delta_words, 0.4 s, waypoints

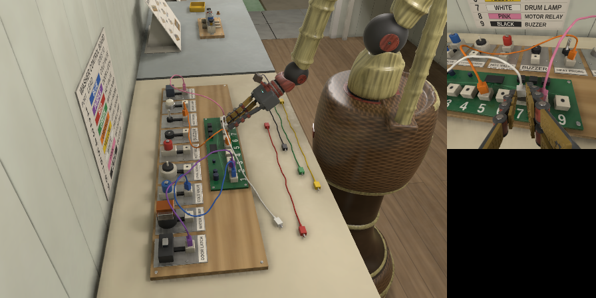R 19 736 1088, -79 56 -23, -27 0 96, 16. Base. Camera 807, -1 62 79, 100 1 0

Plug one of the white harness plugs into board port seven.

R right 2 down 12 near 1 tipright 1 close 16 B500500500
